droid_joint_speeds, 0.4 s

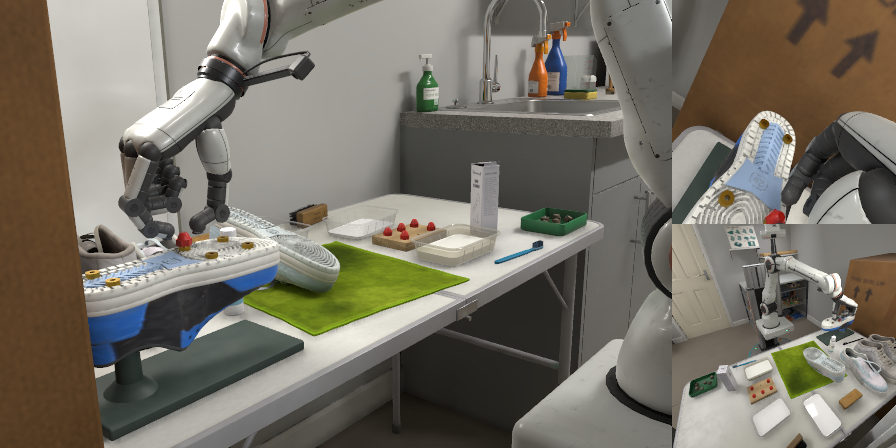R joints -20 15 92 20 71 -101, 555 326 865, 2 3 -100, 9 100 3, 9, tips 24 45 155, 25 89 157, 9 62 105, -14 57 94, -30 56 84. Torso joints 282. Base. Camera -112 767 1072, 66 -71 -24, -74 -67 -3

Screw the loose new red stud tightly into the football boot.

[-0.03, 0.66, -0.92, -0.74, 1.50, -1.63, 0.93, 0.000, 0.000, 0.000, 0.000, 0.000, 0.000, 0.000, 0.000, 0.000, 0.000, 0.000, 0.000, 0.000, 0.000, 0.000, 0.000, 0.000, 0.000, 0.000]
